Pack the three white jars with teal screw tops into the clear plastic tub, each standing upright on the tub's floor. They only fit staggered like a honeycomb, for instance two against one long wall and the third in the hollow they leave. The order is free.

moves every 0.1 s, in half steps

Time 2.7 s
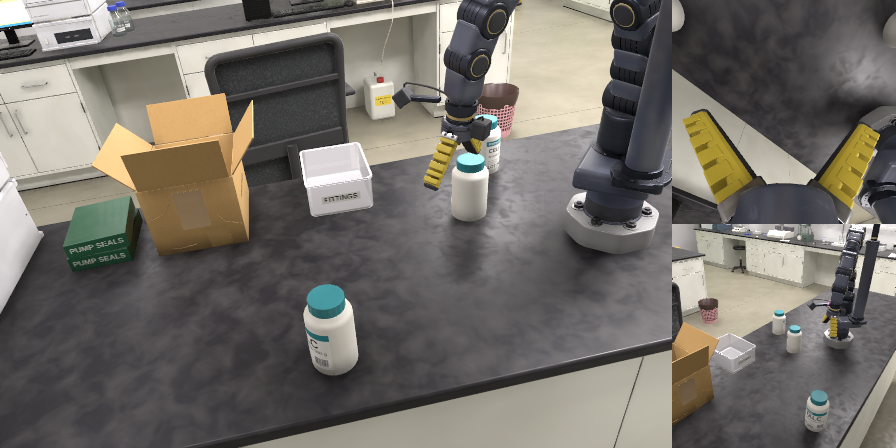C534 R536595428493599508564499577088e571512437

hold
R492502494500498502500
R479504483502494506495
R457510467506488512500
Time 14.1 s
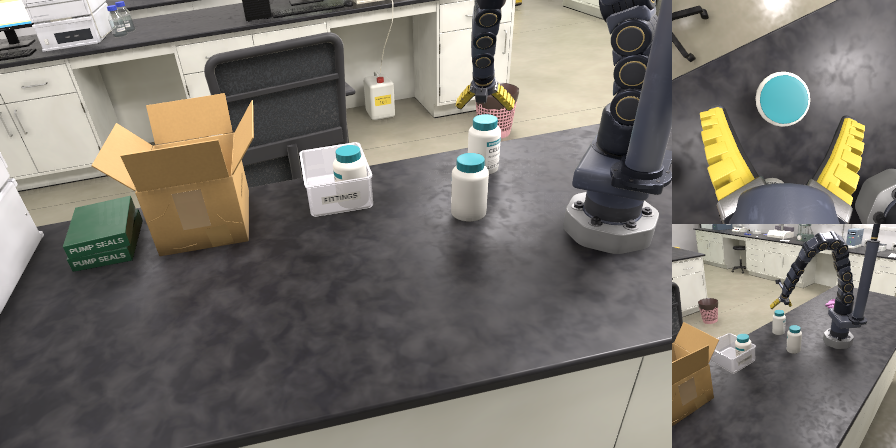C534 R574614535519585549593500464077e564530485

hold
hold
R502512506500500498497
R504526512
R507540518500500500500
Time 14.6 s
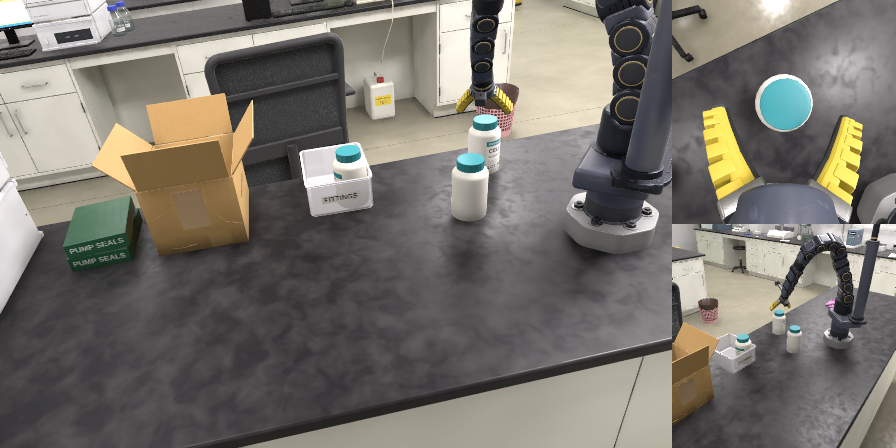C534 R575617537519585549593500464075e562533486

R511548520
R509542516
R506530510500500500491
R502516506
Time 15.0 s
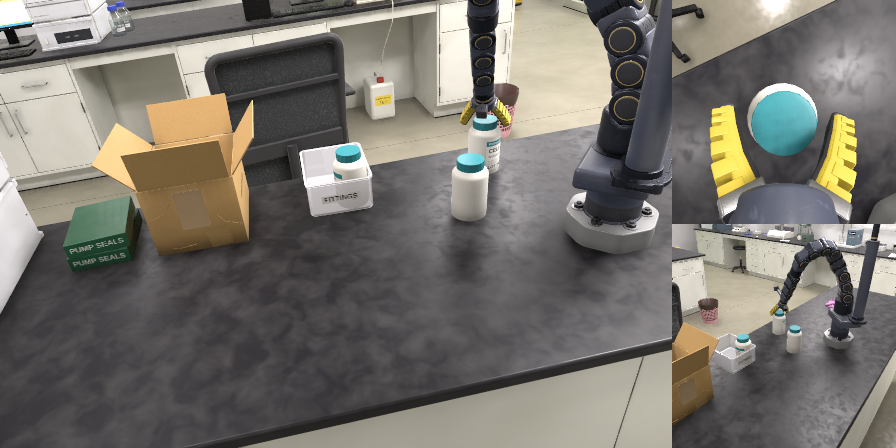C534 R576625540520585549593500464068e559541491

R500508502500500500460
R500504500500500500460
R500502500500500500460
R500502500500500500490
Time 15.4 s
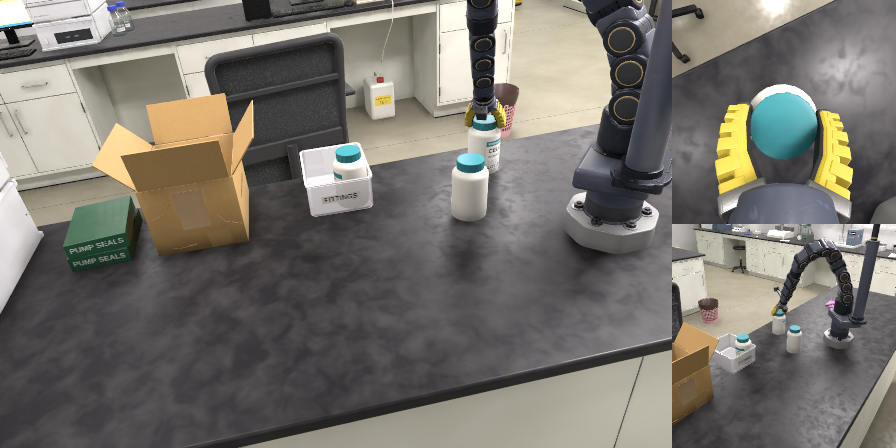C534 R576626540520585549593500464052e559542491

R500502500500500500490
R500502500500500500490
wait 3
R490490500500496500500
R476474499500490500500
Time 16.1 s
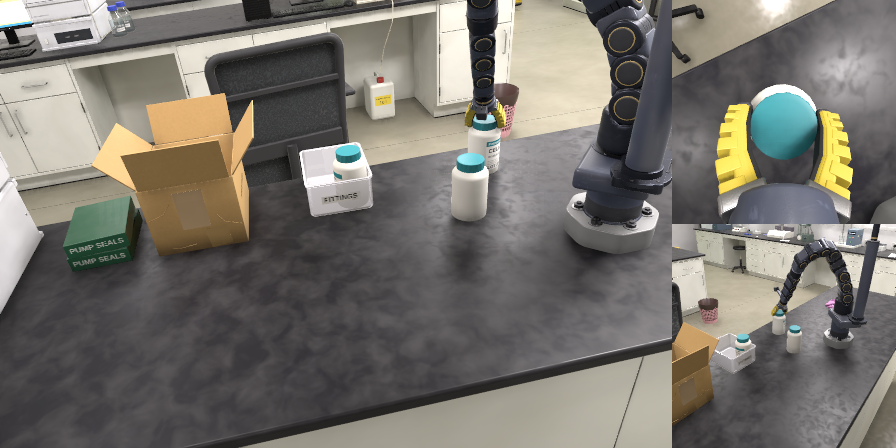C534 R576625540519585550593500464052e559542491

R456454499500482500500
R440436498500476500500
R422432497500472500500
R408434497502468502500e507450482
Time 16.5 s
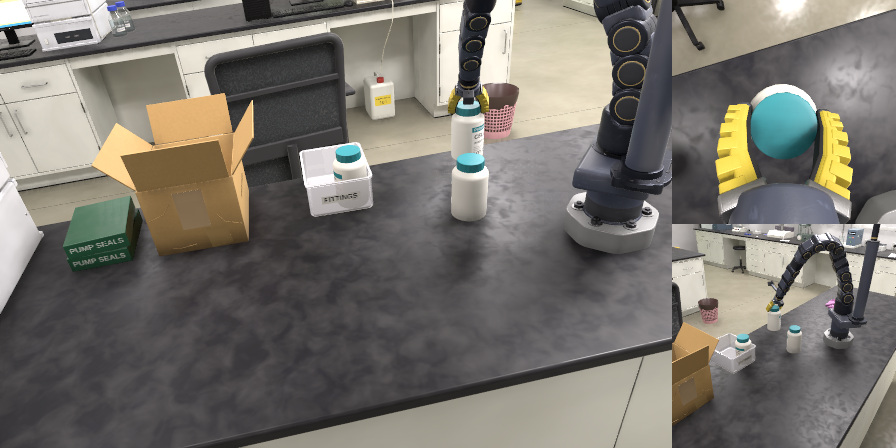C534 R564614540511585552598499480052e562531488

R402442497502466502500e500462486
R398450497500466500500
R392458497500466500500
R390466496500466502500
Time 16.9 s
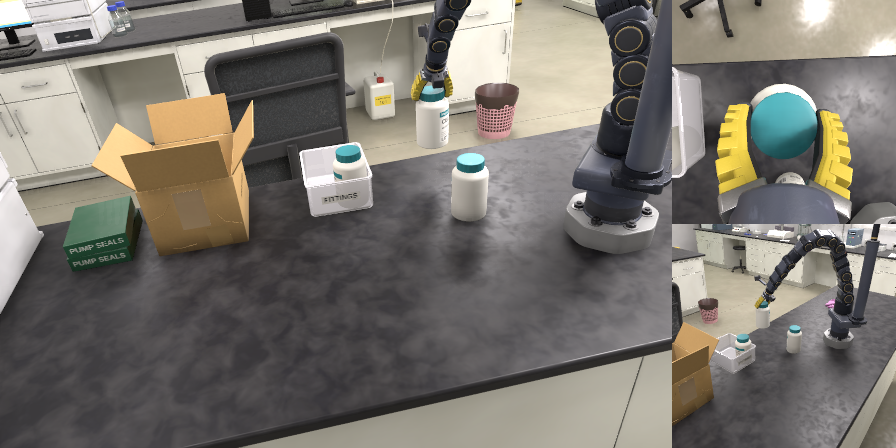C534 R542603539498585553600499505052e560524487

R390474496500466502500
R390480496500466500500
R388488496500468500500
R388492494500468502500
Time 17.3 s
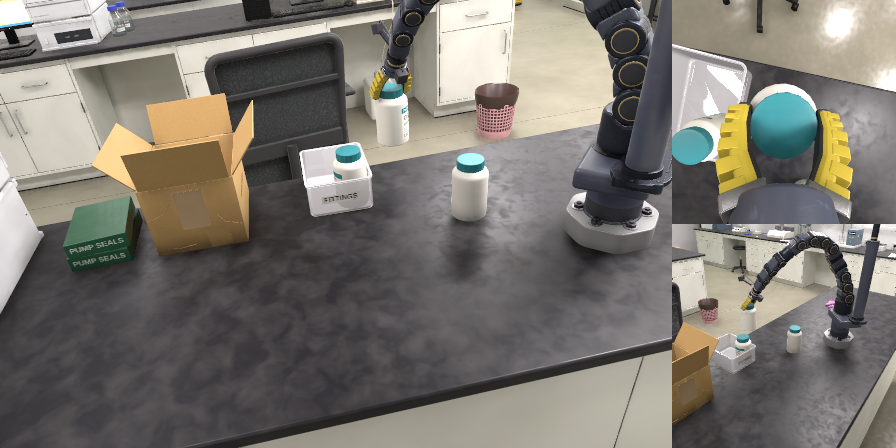C534 R518599539485585550596499529052e554524492

R390496494500470502500
R392496495502470502500
R410500497502474502500
R426500498500480502500
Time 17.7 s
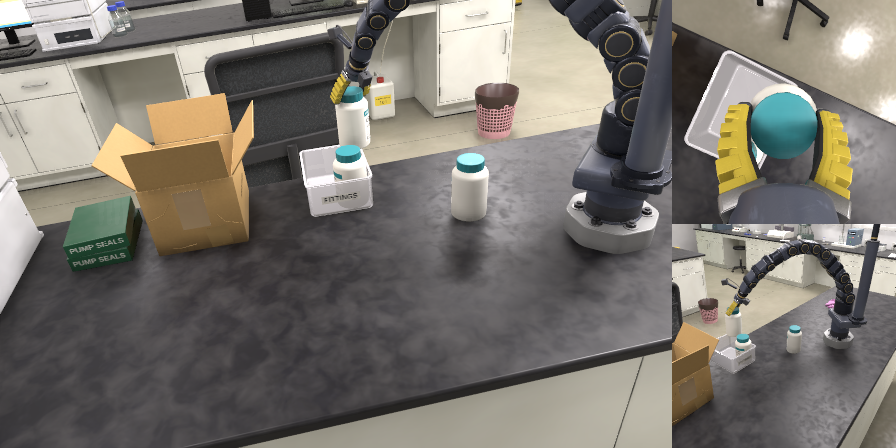C534 R496599538474585546587500549052e545531496

R448502496500486500500
R466498497500490500500
R484498497
hold
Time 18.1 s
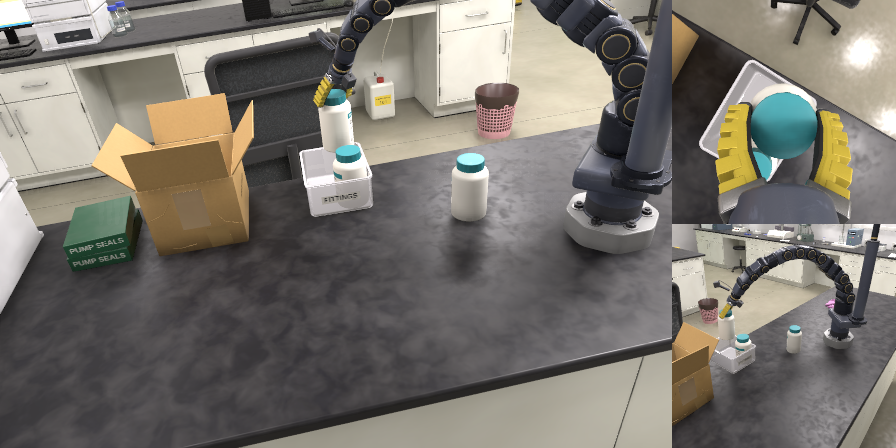C534 R488599538471585544583500555052e540534497

hold
R502498500
R502500502
R504508502498500500500
R506520504496500500500
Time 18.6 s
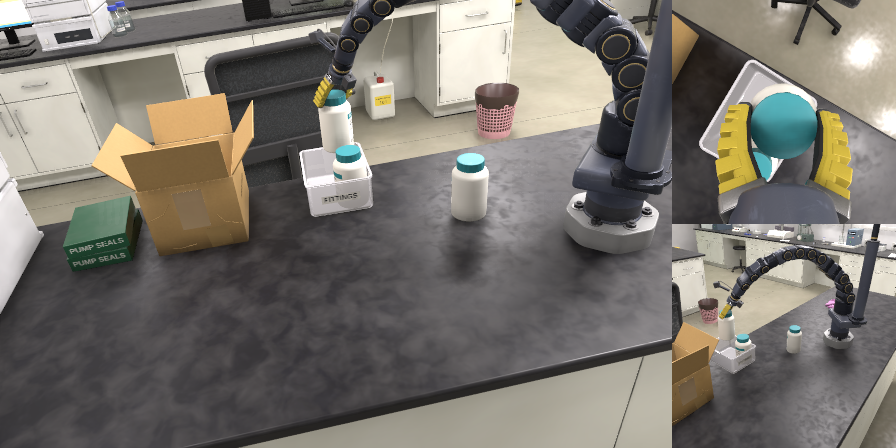C534 R488600538471585544583500555052e540535498

R506540504496500498500
R506556506496500498500
R506564506498500500500
R508564508
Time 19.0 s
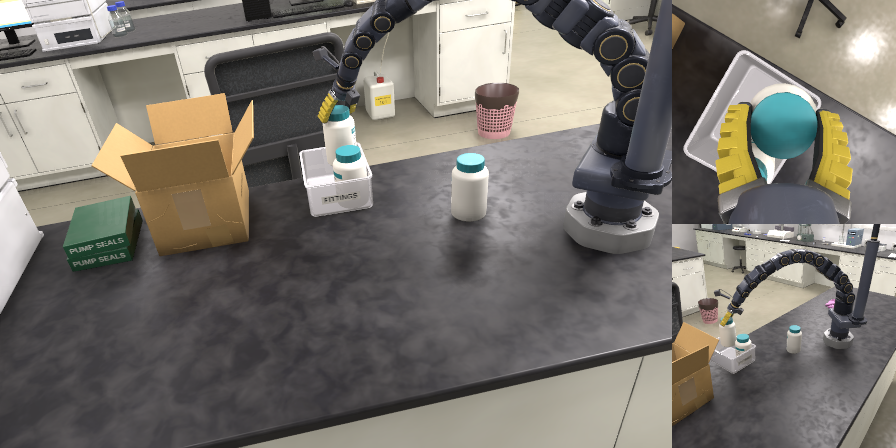C534 R489611540471586541583501556052e539541501

R510560508
R506552504
R502538502
R502526500
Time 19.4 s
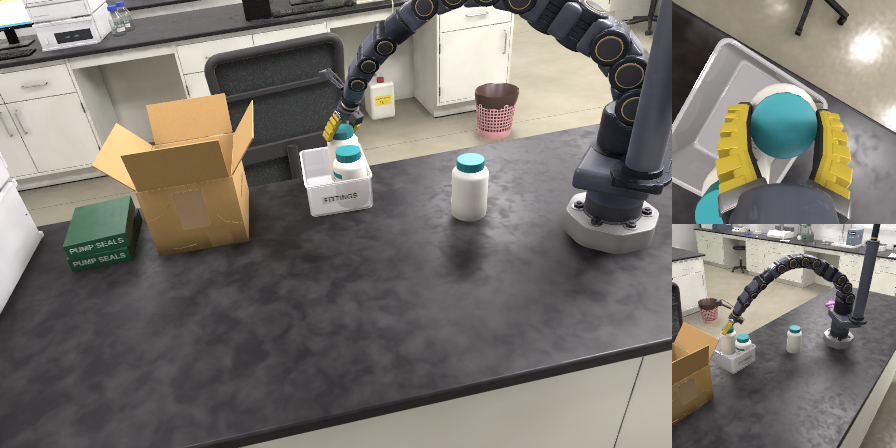C534 R490623541471586542583501555052e537549503

R502512498
hold
hold
R500502500500500500510
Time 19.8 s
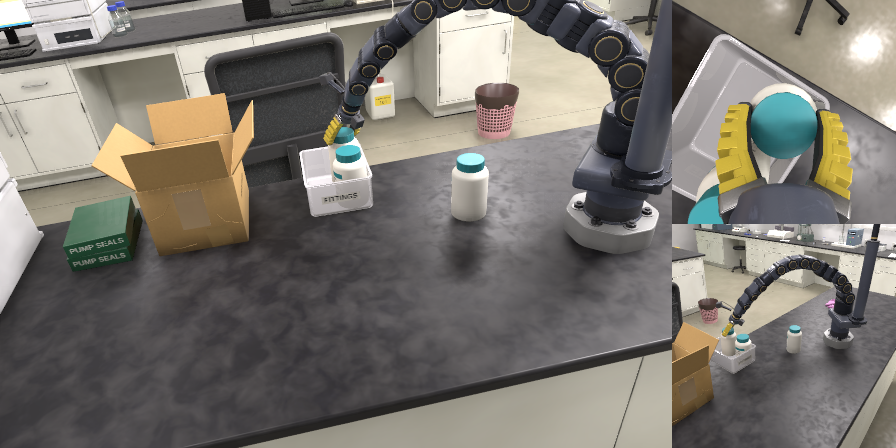C534 R490625541471586542583501555052e537550503

R500502500500500500504
hold
hold
hold
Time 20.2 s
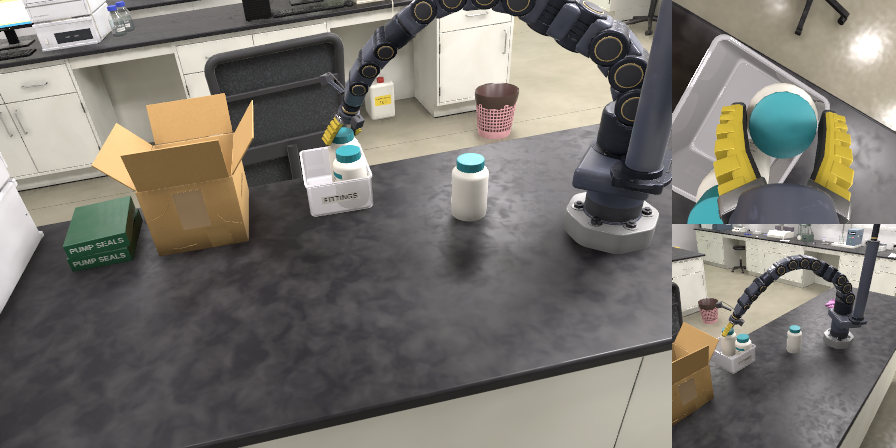C534 R490625541471586542583501555059e537550503

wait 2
R500482500
R500460500
R506436494500504500500
R519424485500508500504
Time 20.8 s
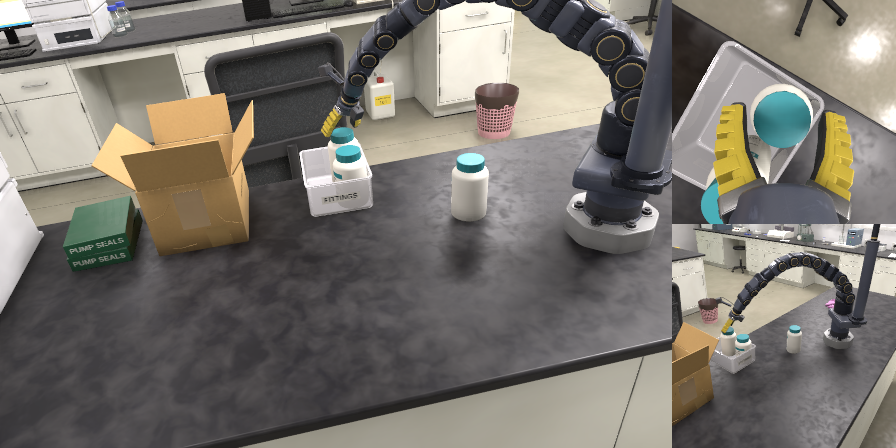C534 R491617540472586542584501555059e538545502

R539438467502514500500
R558464448502522500504
R572482438502530500500
R580492433502532498500
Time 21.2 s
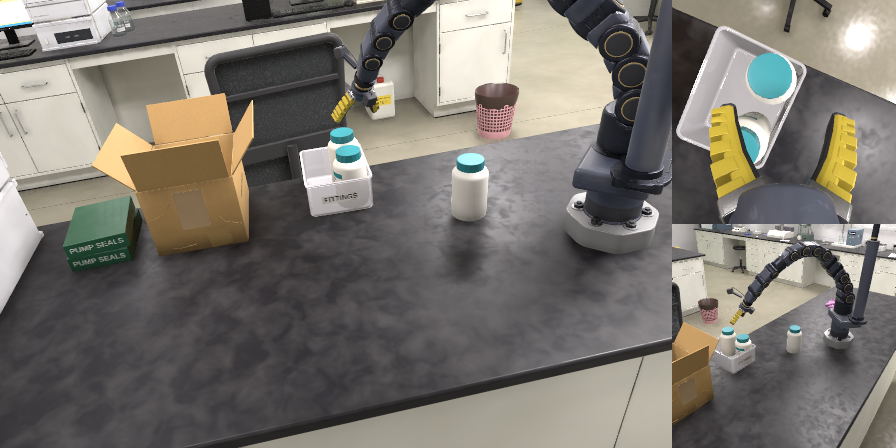C534 R502608530478585547591501542069e544533489

R584498431504532498500
R582500431504534500504
R582504433502534500500
R582506431502532498500
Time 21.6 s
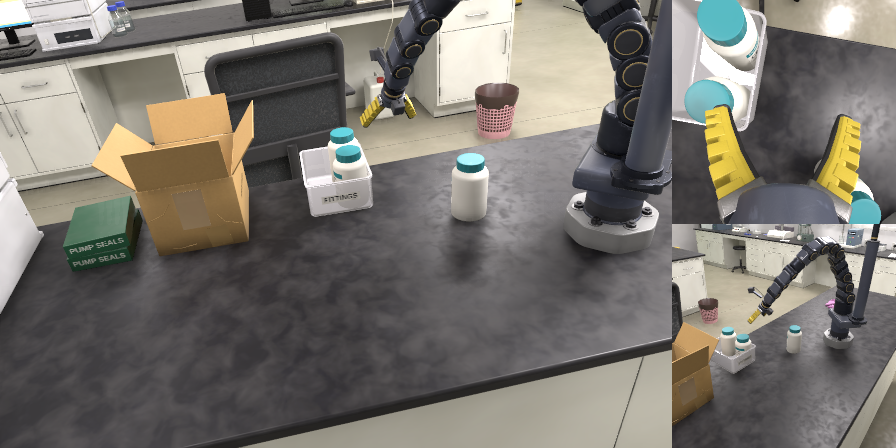C534 R519608516489584553598500519074e550529470

R584508431504532498500
R584510431504534500500e531508409
R580512431504534500500
R580516431504532498503
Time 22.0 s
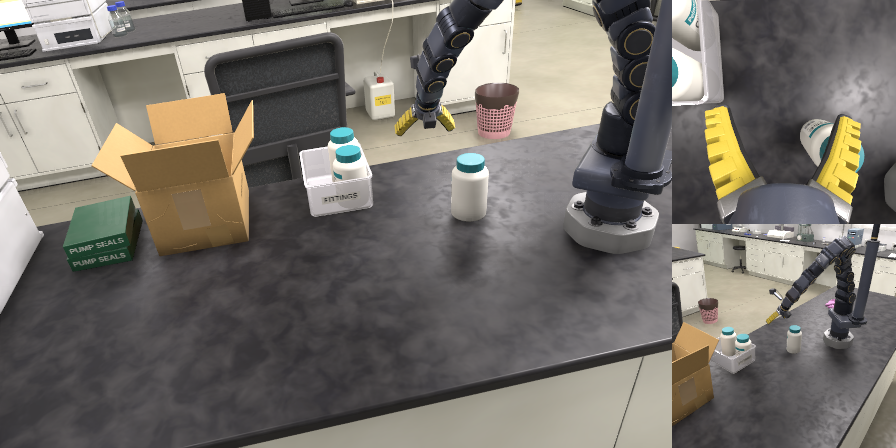C534 R537610501503582557600500495074e556531451

R578516432502532498500
R576516436502530500500
R558514448502524500500
R539512465502516500500
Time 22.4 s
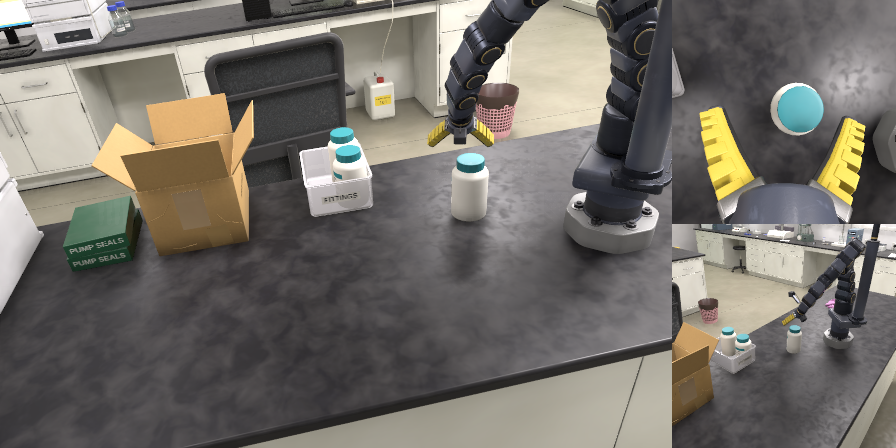C534 R552613488514581557597500475078e563533438

R521506483500510500500
R506502494
hold
hold
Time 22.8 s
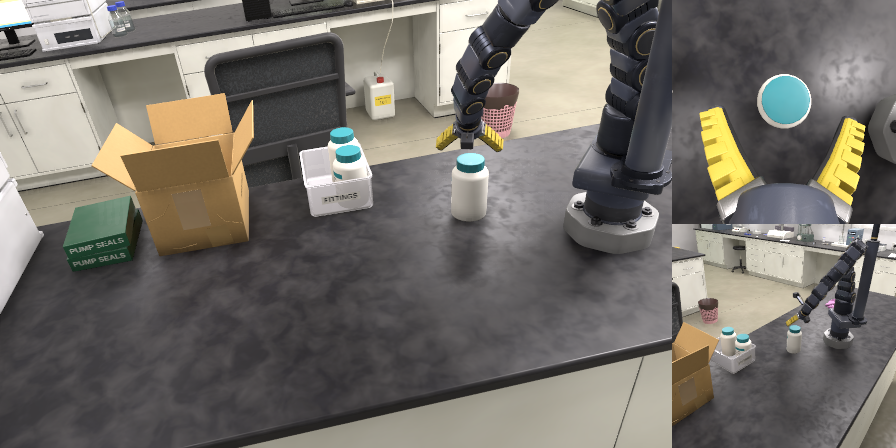C534 R555614486517581556596500471078e564533437

R502512506500500498497
R506526512
R509540518
R509548522
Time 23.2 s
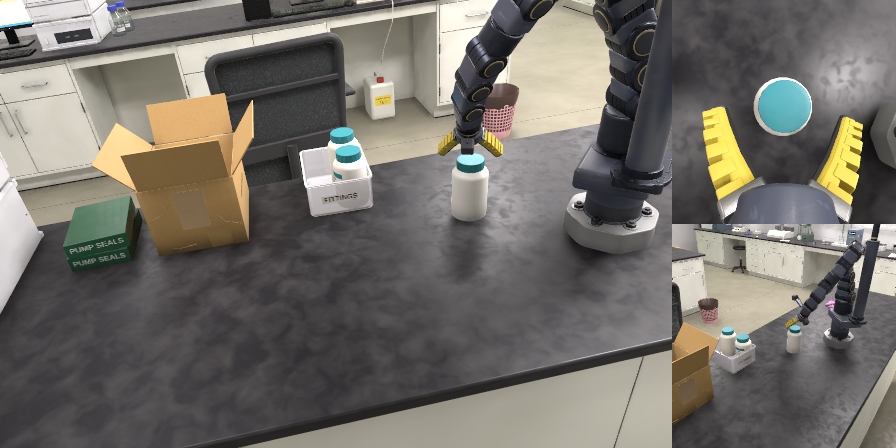C534 R556619488517581556596500471076e560538438

R509542520
R506528514500498502491
R504516508
R502508502500500500460
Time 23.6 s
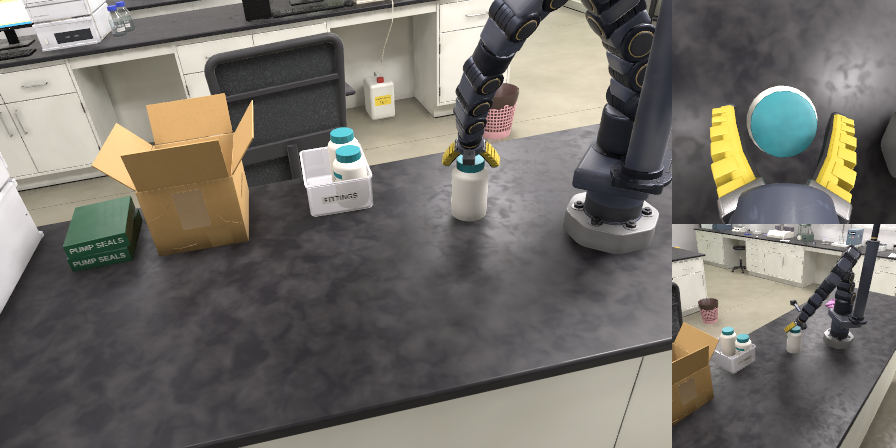C534 R557626491516581557596500472068e557544439

R500504500500500500460
R500504500500500500460
R500502500500500500490
R500502500500500500490
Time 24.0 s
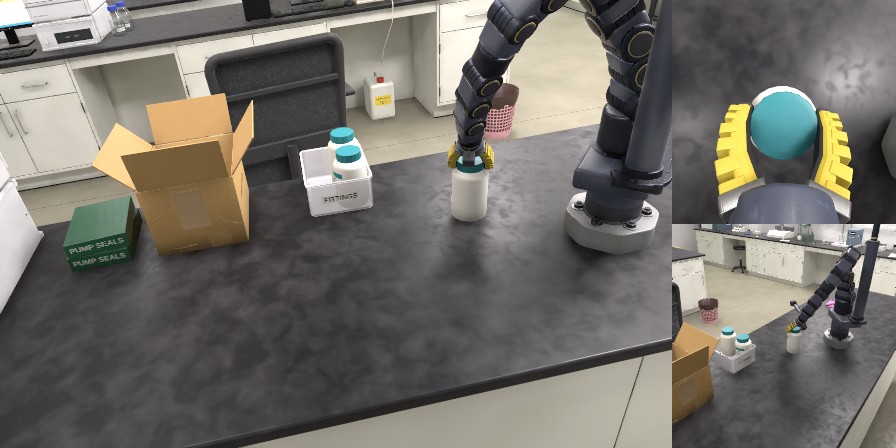C534 R557626491517581557596500472052e557544439

R500502500500500500490
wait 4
R500488500
R498470502
R494444504500498500500
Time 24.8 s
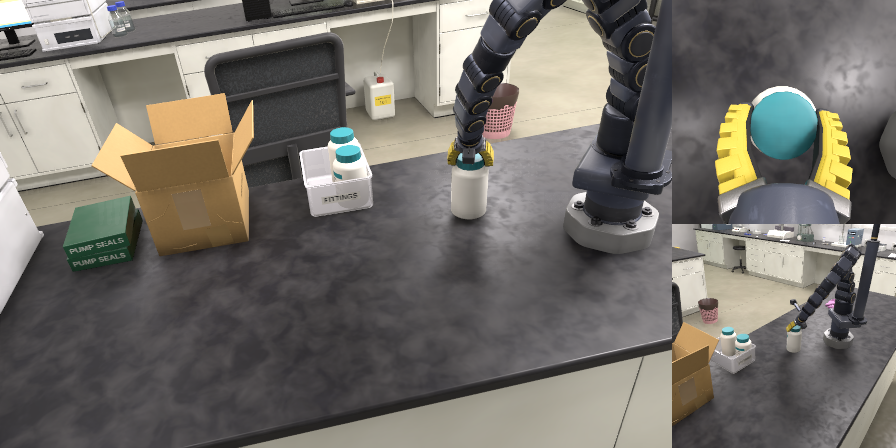C534 R557623491517581557596500472052e558542440

R488420506500496500500
R478404507500494500500
R468400513500492500500
R453406518502490502500
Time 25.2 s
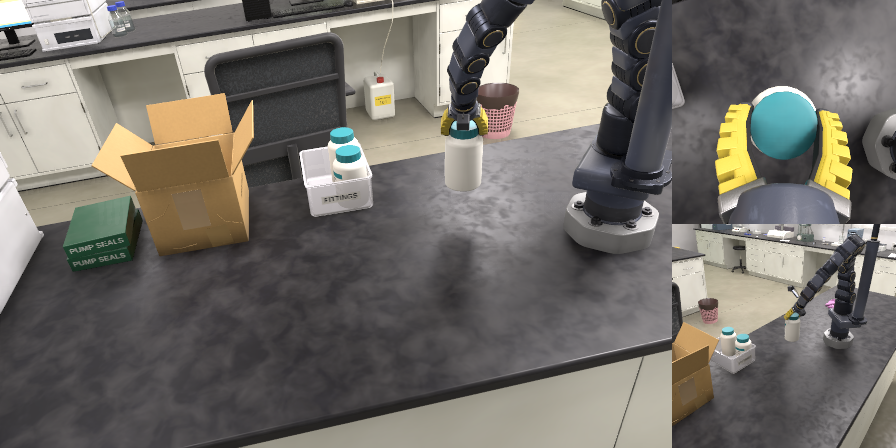C534 R553605493515581557597499476052e565526444

R443414524502486502500e513452522
R429428530500482500500
R421442535500482500500
R411458537500480502500
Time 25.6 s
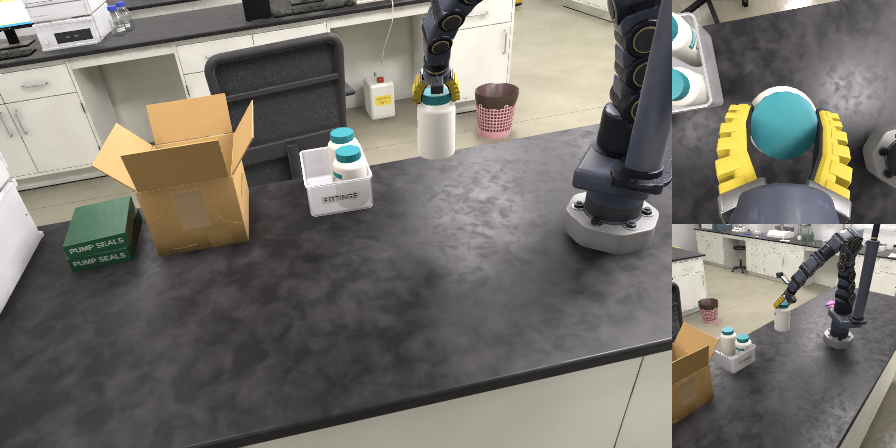C534 R538589499508581558599499487052e565517451

R407472539500478502500
R405486541500476500500
R401494541502476500500
R401500539500476502500
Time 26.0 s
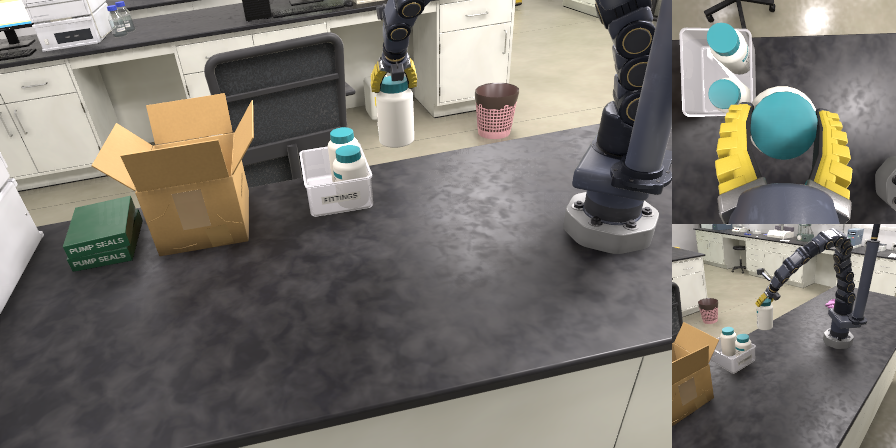C534 R518585508499581559600499503052e555518462

R401502539500476502500
R403506541500478500500
R401504541500478500500
R405504537500478502500
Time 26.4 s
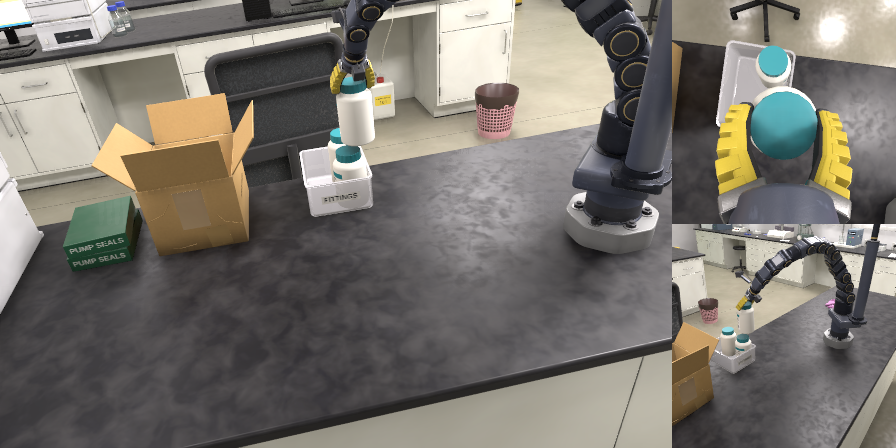C534 R497586518489581558598499519052e543525474

R411504533500478502500
R423502530500480502500
R437500524500484502500
R456502515500488500500
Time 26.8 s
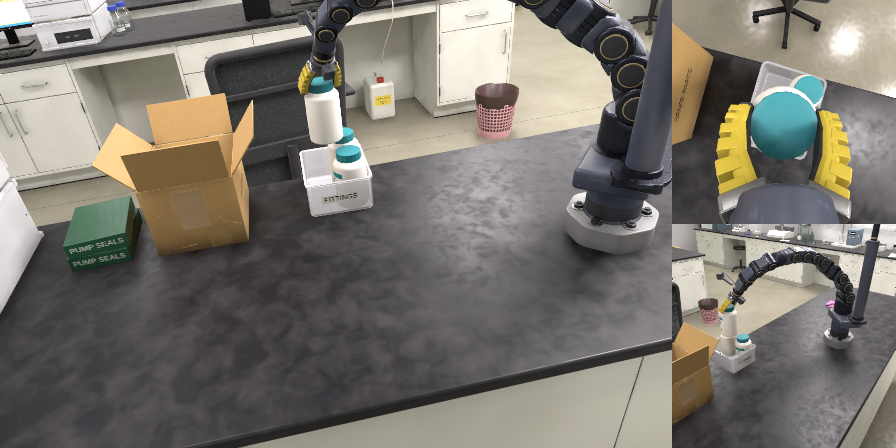C534 R481587525481581556595500532052e535534483

R470500507
R486500504500496500500
hold
hold
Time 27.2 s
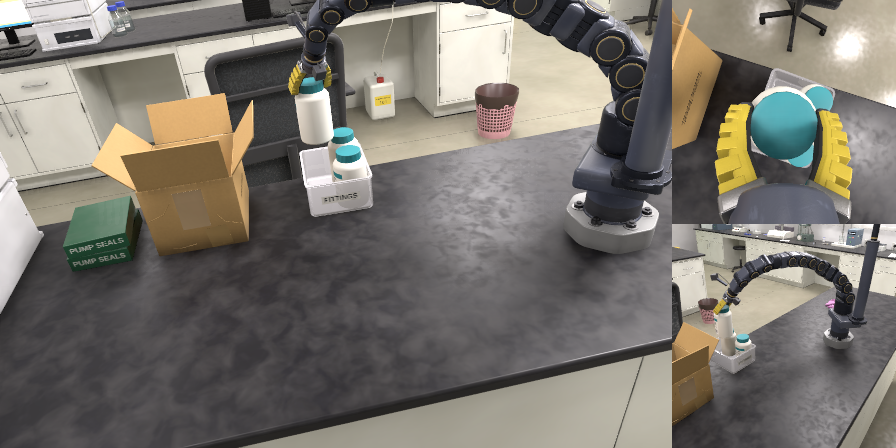C534 R477587526479581555593500536052e532537485

hold
R500512498
R502528498
R504548500
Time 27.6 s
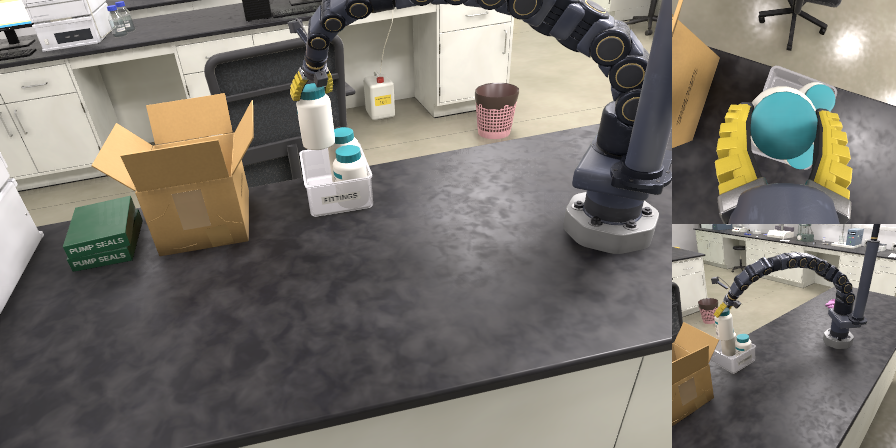C534 R477591526479581555593500536052e532538485

R502562500
R504574498
R502576498
R500574498
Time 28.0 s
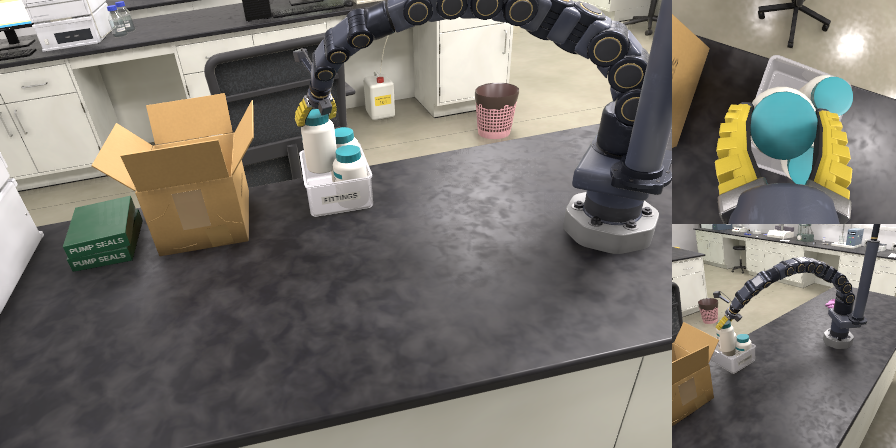C534 R477607526479581555593500536052e530546486

R502574498498502500500
R500568498
R502564500
R502548498
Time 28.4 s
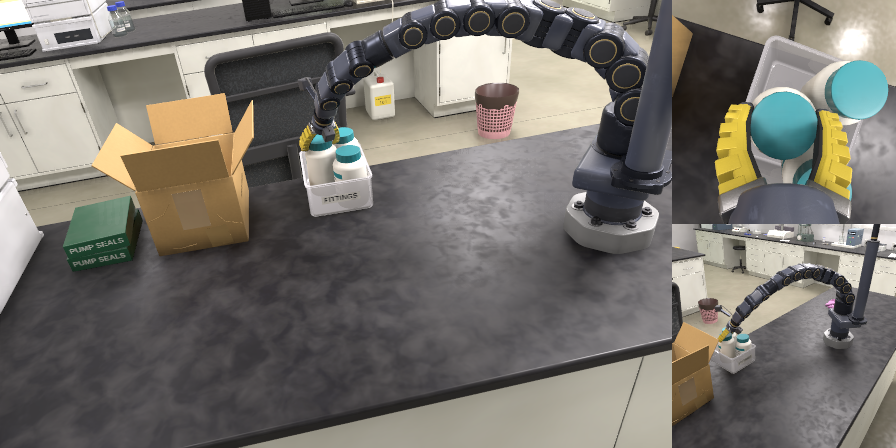C534 R477622526479581555594500535052e528556487

R502528498
R500512500
R500504500
hold
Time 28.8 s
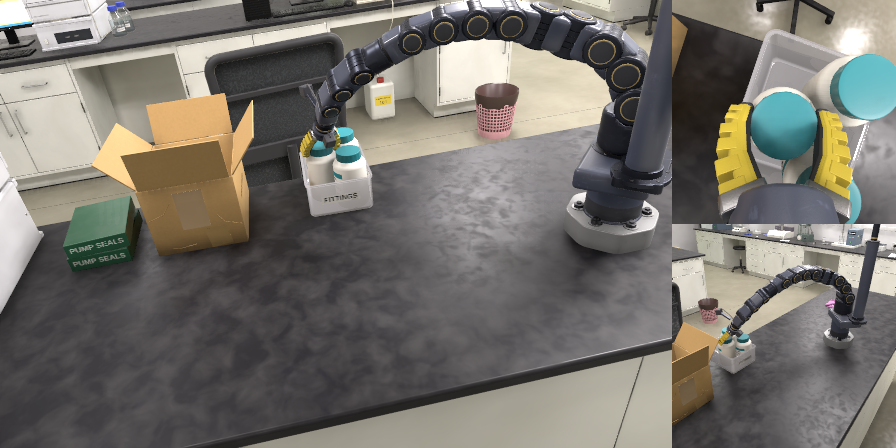C534 R477624526479581555594500535052e527559487

hold
R500504500500500500510
R500504500500500500504
hold
hold
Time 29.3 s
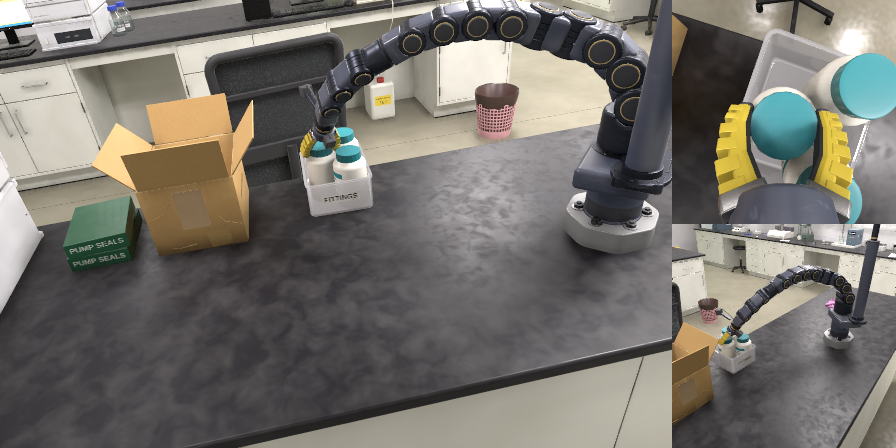C534 R477624526479580556594500535052e527559487

hold
hold
hold
hold
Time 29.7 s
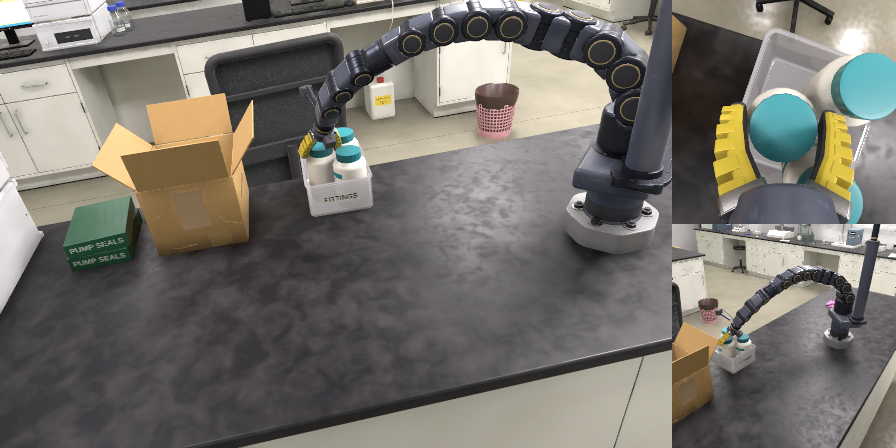C534 R477625526479581555594500535059e527559487

R500484500
R500464500500500500505
R502438492
R509420480500500500516
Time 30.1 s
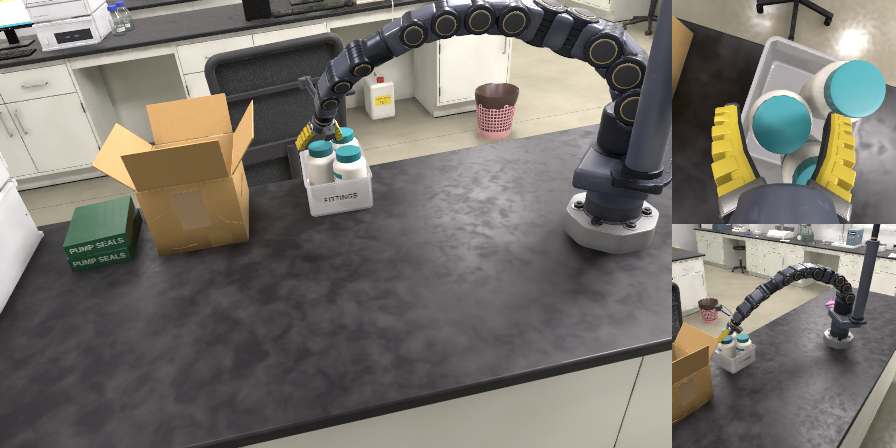C534 R477618525479581555594500535065e528554486

R515418460
R522432449500500498509
R518450451
R513468466
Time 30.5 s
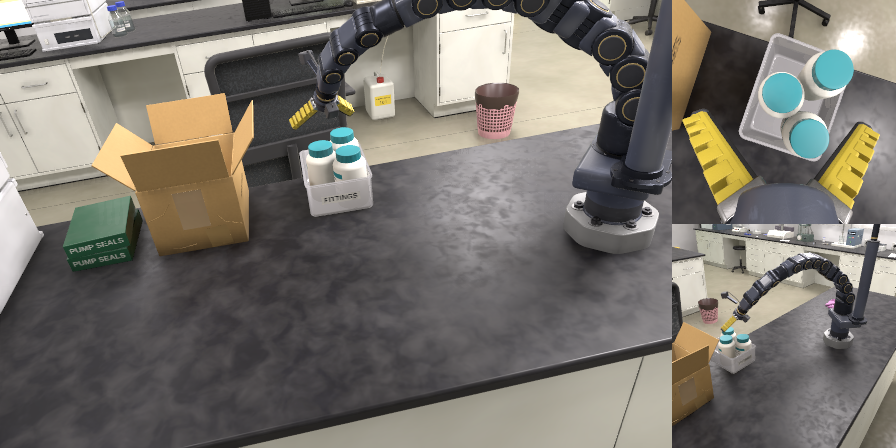C534 R481603516479581555593500536088e533540477

R507486482
hold
hold
hold
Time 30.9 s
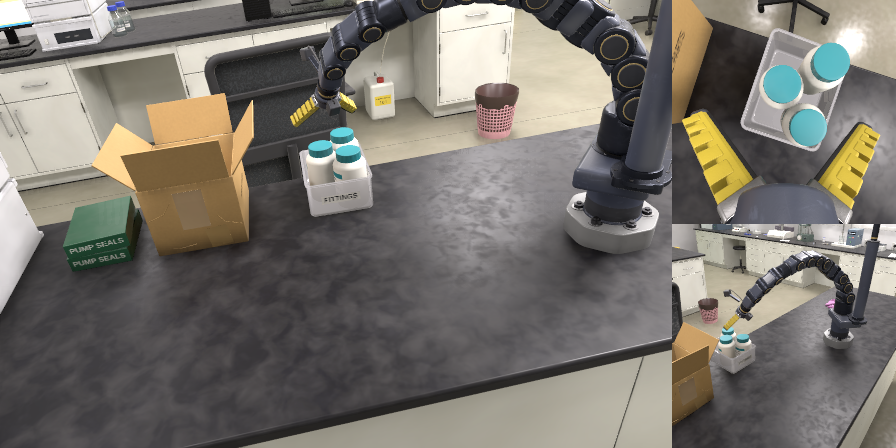C534 R482601514479581555593500536088e534539475

hold
hold
hold
hold
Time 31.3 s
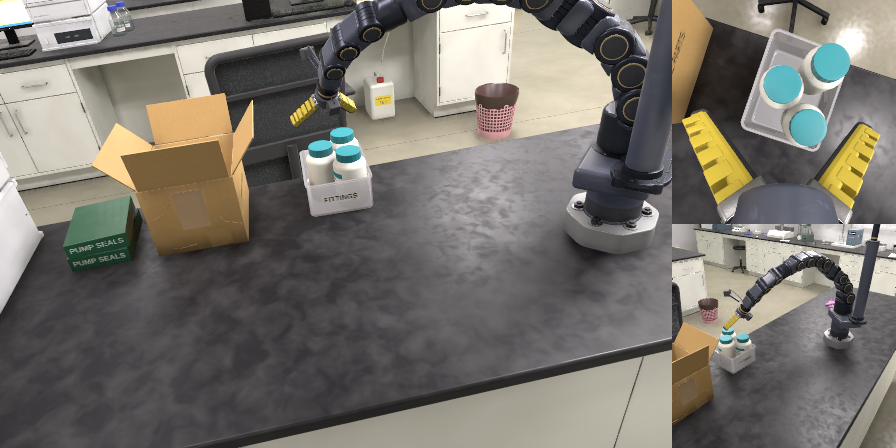C534 R482601514479581555593500536088e534539475

hold
hold
hold
hold
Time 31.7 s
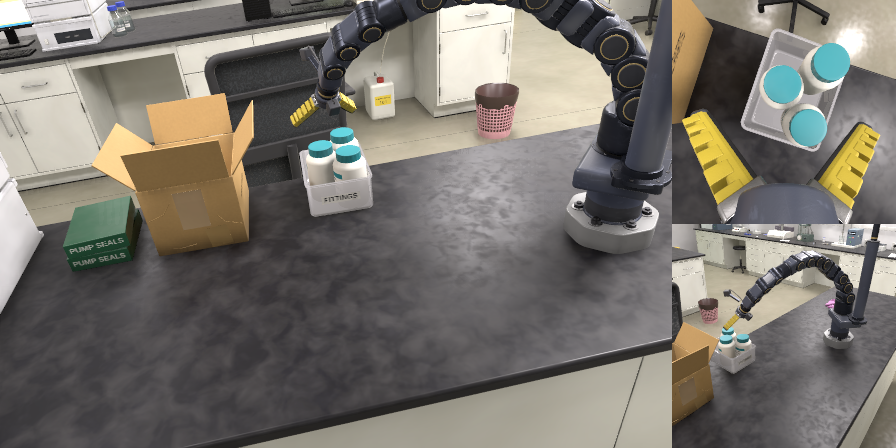C534 R482601514479581555593500536088e534539475

done
